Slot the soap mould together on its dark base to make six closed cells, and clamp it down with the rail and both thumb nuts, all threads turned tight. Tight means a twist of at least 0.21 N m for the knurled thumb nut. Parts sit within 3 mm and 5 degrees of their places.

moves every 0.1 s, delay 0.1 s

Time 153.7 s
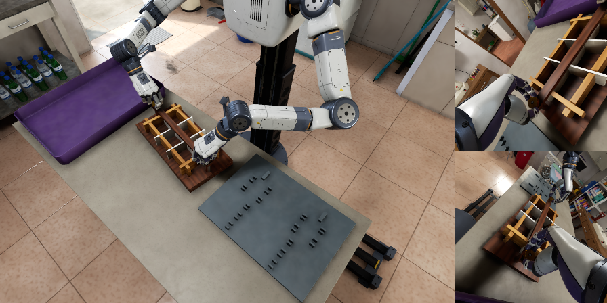C553 R425696462499600500560501420020t515529624i524563625m506565625r491540558l479539553e418653557 L481696393500600499599500516019t514470624i524435625m505436625r490460558l479460553e585658407

R500500500500553500500e529526520 L500500501501553501500t502484495i499508498r499499498l500499498
R500500500500555500500t501507498r499501499l500501499e536535510 L500500501500554500500t502485496i499507498m500506498
R499500500500557500500t501506499i500498499m500496499l500501500 L500500502500557500500t501487496r500499499
R499500500500559500500r499502500 L500500502501560500500i499506498m500505498r500498499
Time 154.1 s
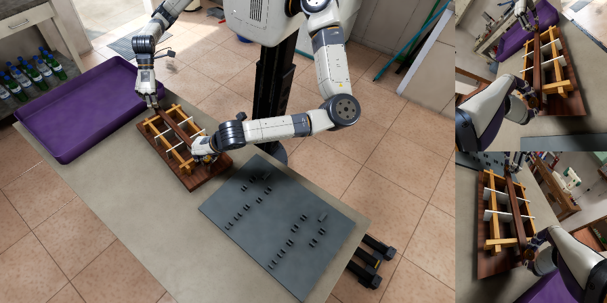C553 R425696462500600500501500400020t515529624i523563625m506565625r490541557l479540551e427661566 L481696393500600499589500454020t515470624i524435625m506436625r490459556l478458551e580646398

R499500501500560500500l500500501 L500500502501560500500t501488497
R500500501500556500500 L500500502500555500500
R500500501501548501500t500505499i500498500m500498499 L500500502500548500500t501491498i500504499m500503499
R500500501501535501500t500501500i500499500m500499500r500499500 L501500502500535499500t500497499i500501500m500501500
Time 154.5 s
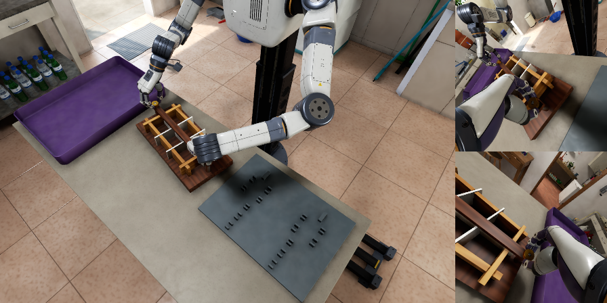C553 R425695462501600499424500435021t516529624i524564625m506565625r490543557l478541552e443675559 L481696393499600500522500403020t514471624i523436625m506437624r490457556l478458551e560643396

R500500501501520500500t500499500i500501500m500501500 L501500502500520499500t500501500i500498500m500498500r500501500
R501500501501504500500t500497500i500504500m500504500 L501500502499504499500t500502500i500496500m500496500
R501500501501489500500t500495500i500505500m500505500 L500500501499489500500t500503500i500495500m500495500e511501498
R500500501501473501500 L500500500499473500500i500497500
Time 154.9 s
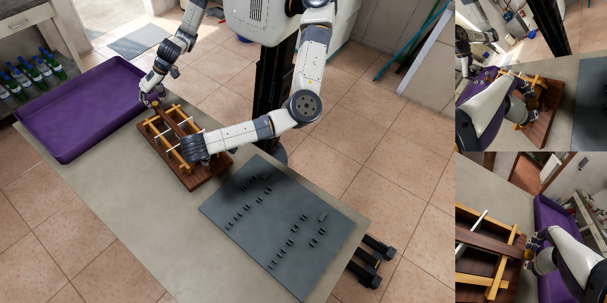C553 R425695462500600500412500453026t516526625i524566625m507567625r490542558l478541552e450679551 L481696393500600500501500400026t514475624i523433625m506434625r490458556l478458551e551641396

R500501500500460500500t500498500r500500502l500500502 L501500500500460500500
R500501500500449500500i500502500l500500503 L501500500500449500500
R501500500500443499500r500499506l500499503 L500500500500443500500m500499500r500500503l500501501e554509503
R500499501499442499500l500500503 L500500499500442501500t501501500i500499500r500501503l501502505
